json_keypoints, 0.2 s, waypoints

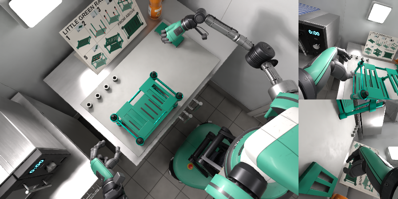R 708 -238 100, 60 -1 -80, 2 100 0, 8, tips 15 30 125, 16 63 126, 6 43 74, -10 40 65, -21 39 60. L 510 350 291, 30 -68 -67, -91 -41 0, 42, tips 15 -18 124, 24 -75 125, 7 -76 125, -10 -40 66, -21 -39 60. Base. Camera 382 273 1069, 17 -20 -97, -76 -65 0
{"right": {"points": [635.2, -236.7, 196.1, 707.3, -252.0, 100.4, 707.8, -223.6, 100.4], "thumb": [14.7, 29.8, 124.8], "index": [15.6, 63.1, 125.7], "middle": [6.2, 43.2, 74.2], "ring": [-9.6, 40.0, 65.5], "little": [-21.4, 38.8, 59.6]}, "left": {"points": [473.3, 431.3, 370.7, 481.5, 337.2, 290.5, 538.1, 362.4, 290.6], "thumb": [15.3, -18.5, 124.0], "index": [24.2, -75.2, 125.2], "middle": [6.7, -75.6, 125.4], "ring": [-9.9, -40.0, 66.1], "little": [-21.5, -38.7, 59.8]}, "base": [0.0, 0.0, 0.000]}

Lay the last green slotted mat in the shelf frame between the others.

{"right": {"points": [650.2, -280.5, 169.3, 718.0, -295.2, 70.3, 718.5, -267.4, 70.5], "thumb": [14.8, 29.7, 124.7], "index": [15.4, 63.5, 125.8], "middle": [6.6, 43.2, 73.2], "ring": [-9.7, 40.1, 65.6], "little": [-20.9, 38.9, 59.0]}, "left": {"points": [473.7, 431.8, 370.5, 481.3, 337.9, 289.9, 538.1, 363.0, 290.0], "thumb": [15.4, -18.2, 124.0], "index": [24.2, -75.3, 125.1], "middle": [6.7, -75.7, 125.3], "ring": [-9.9, -39.9, 65.7], "little": [-21.3, -38.6, 59.8]}, "base": [0.2, 0.0, 0.000]}
